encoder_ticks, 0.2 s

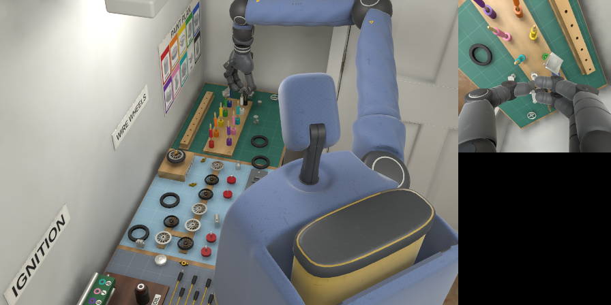R joints 118 35 -123 88 -74 22 129, 872 -301 120, 3 1 -100, 98 18 3, 6, tips 0 -18 159, 15 9 159, -15 12 159. Torso joints 560. Base. Camera -551 519 1249, 66 -36 -66, -47 -88 1
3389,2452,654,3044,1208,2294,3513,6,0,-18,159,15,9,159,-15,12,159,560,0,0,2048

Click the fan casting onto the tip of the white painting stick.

3387,2452,653,3043,1209,2295,3513,0,0,-15,158,15,9,159,-15,8,158,559,0,0,2048
